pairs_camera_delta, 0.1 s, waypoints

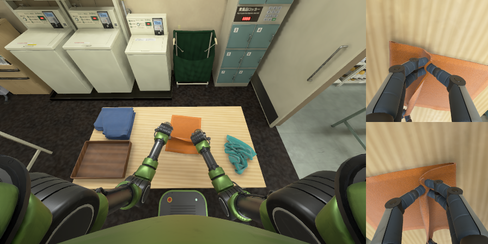R 103 156 987, -1 53 85, -19 84 -52, 0, tips 0 -11 144, 12 4 146, -12 5 147. L -111 109 1008, 0 53 85, -5 -85 53, 0, tips 0 5 144, 12 -6 146, -12 -7 146. Base. Head 0 57. Camera 1781, 0 -53 -85

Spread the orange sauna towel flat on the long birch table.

R: position x=+5 y=-7 z=+37 rotation rx=+0.2 ry=-0.4 rz=-1.1 thumb thumb_x=+0 thumb_y=+20 thumb_z=-10 index index_x=+0 index_y=-16 index_z=-8 middle middle_x=+0 middle_y=-17 middle_z=-9 | L: position x=+3 y=-11 z=+47 rotation rx=+0.6 ry=-1.0 rz=-1.1 grip=+1 thumb thumb_x=+0 thumb_y=-19 thumb_z=-11 index index_x=+0 index_y=+15 index_z=-7 middle middle_x=+0 middle_y=+16 middle_z=-7 | base forward=+0 left=+0 turn_left=+0.0 | head pan=+0.2 tilt=+0.0
